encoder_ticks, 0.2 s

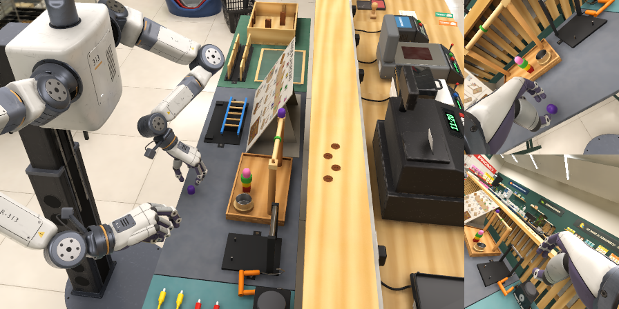R joints 35 114 -73 113 33 45 45, 398 -421 1112, 49 42 -77, 59 49 64, 30, tips 15 24 124, 24 69 125, 7 69 125, -10 41 66, -21 39 60. L joints 58 19 -114 123 13 -97 114, 332 12 857, -1 0 -100, -100 0 1, 35, tips 15 -22 124, 23 -72 125, 6 -72 125, -10 -40 66, -22 -40 59. Torso joints 795. Camera 659 -1074 1887, -13 76 -64, 99 15 -2
2441,3349,1213,3335,2422,2557,2561,30,15,24,124,24,69,125,7,69,125,-10,41,66,-21,39,60,2710,2266,755,3445,2195,946,3349,35,15,-22,124,23,-72,125,6,-72,125,-10,-40,66,-22,-40,59,795

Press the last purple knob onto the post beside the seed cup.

2441,3349,1213,3335,2421,2557,2561,31,15,24,124,24,69,125,6,69,125,-10,41,66,-21,39,60,2697,2267,746,3423,2178,965,3350,35,15,-22,124,23,-72,125,6,-72,125,-10,-40,66,-22,-40,59,794
